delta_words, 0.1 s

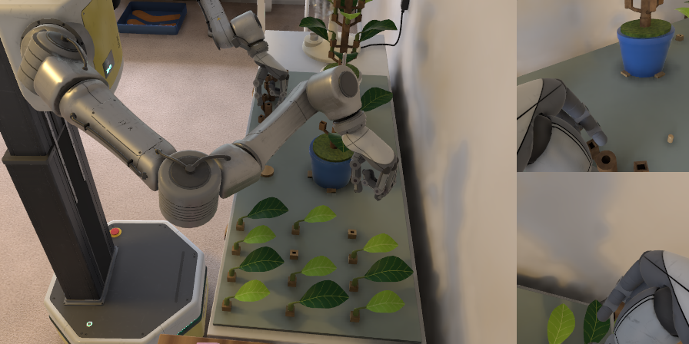R 218 780 771, -9 99 -12, 85 1 -52, 14, tips 15 29 134, 16 72 135, 6 47 80, -11 44 71. L 19 925 1281, -17 89 -43, -93 0 36, 23, tips 14 -24 134, 16 -78 136, 7 -47 80, -11 -43 71. Base. Camera 998, -1 68 73, 100 1 0

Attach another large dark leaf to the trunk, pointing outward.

R down 51 near 51 tipnear 3 cw 23 tipleft 3 close 1t500500500i500499500m500500500r500500500 L right 0 tipaway 0t499500500i500501500m500500500r500500499 B500500500
